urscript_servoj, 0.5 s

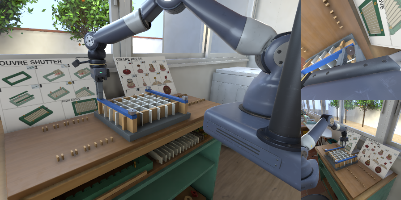R joints -44 66 43 0 71 -48, 511 442 119, 0 0 -100, 100 4 0, 25. Torso joints 513. Base. Camera -229 542 317, 87 -40 -29, -42 -91 2
servoj([-0.7752, 1.1588, 0.7433, 0.0010, 1.2386, -0.8404])
rq_move(197)
set_torso([0.513])
set_base([0.000, 0.000, 0.0000])

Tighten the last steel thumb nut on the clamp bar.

servoj([-0.7747, 1.1585, 0.7420, 0.0015, 1.2409, 0.2339])
rq_move(255)
